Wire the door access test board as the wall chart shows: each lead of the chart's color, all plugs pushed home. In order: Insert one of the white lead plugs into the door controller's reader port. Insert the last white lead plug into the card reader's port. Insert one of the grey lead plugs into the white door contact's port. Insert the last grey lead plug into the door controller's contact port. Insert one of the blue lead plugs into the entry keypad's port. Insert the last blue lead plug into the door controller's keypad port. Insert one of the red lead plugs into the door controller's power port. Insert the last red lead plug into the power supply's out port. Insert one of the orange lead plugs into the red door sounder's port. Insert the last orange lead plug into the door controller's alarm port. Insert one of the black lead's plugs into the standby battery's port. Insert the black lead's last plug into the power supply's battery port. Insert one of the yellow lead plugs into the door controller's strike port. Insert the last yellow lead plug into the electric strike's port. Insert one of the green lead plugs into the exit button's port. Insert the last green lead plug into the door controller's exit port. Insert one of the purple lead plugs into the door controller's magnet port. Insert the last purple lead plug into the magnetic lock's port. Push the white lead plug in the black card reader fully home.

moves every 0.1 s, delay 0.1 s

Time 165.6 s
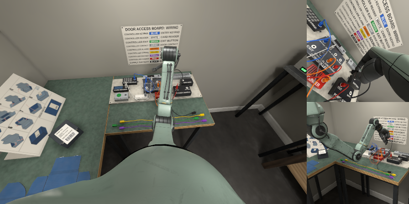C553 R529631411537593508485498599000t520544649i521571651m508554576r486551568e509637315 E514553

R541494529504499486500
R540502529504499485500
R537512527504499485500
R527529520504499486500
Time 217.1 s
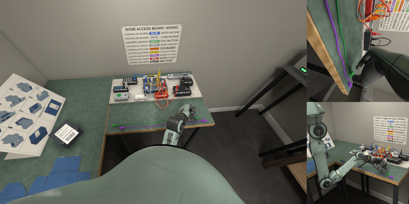C553 R565672347581558505492503600009t519536649i521576650m508552589r487548579e498667240 E514553

R505510500t500498501i500501501m500500501r500500501
R503508500t500499500
R501505500i500501500
hold
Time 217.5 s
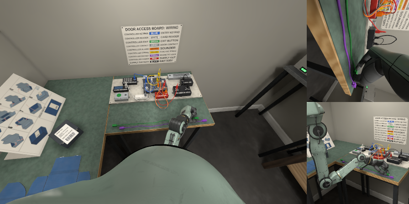C553 R568677348581558505492503600008t519536649i521575650m508552590r487548580e498667239 E514553

R501503500500500500500
hold
Rt501499500
Rt501501500i500500501
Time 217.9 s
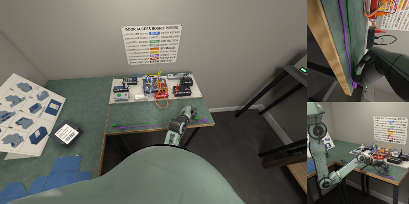C553 R568677348582557505492502600009t519536648i521575650m508552590r487548580e498667239 E514553

Rt500504500i500496500
hold
Rt500504500i501494500
Rt500504500i501494500
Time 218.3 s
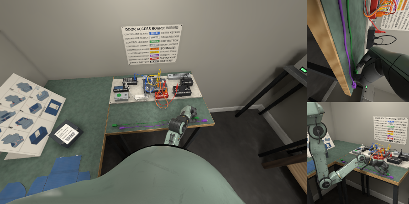C553 R568677348582557506492502600004t519540649i521574651m508552590r487548580e498667239 E514553

Rt500504500i501493500
Rt500504500i501491499
R501503499t500503499i501492498m500500499r500500499
Rt501510497i502486495m500500497r500500497
